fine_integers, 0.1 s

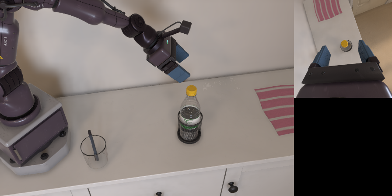R 377 328 1106, 57 39 -72, 57 -82 0, 80. Camera 740 -250 1646, -47 54 -70, 79 61 -5
37672,32829,110601,-25989,-8133,-10518,7956

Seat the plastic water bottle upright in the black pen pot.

37672,32828,111401,-25991,-8134,-10519,7956
